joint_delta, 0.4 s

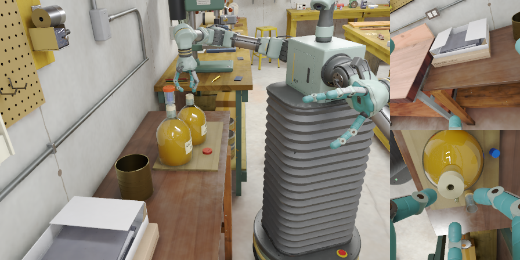R joints 102 35 -87 85 -127 130 -115, 539 -216 273, -3 -3 -100, 48 -88 1, 49, tips 0 -32 146, 29 17 146, -28 16 146. L joints -9 57 78 131 -126 102 -111, 344 516 416, 97 -6 -25, -5 -100 7, 142, tips 0 82 147, 71 -41 147, -71 -41 147. Torso joints 342. Base. Camera 788 1138 740, -17 -88 -45, -97 22 -6

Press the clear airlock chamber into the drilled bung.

R441621521560476458506501t500500500i500500500m500500500 L500498499500500499499500 T501 B500500500
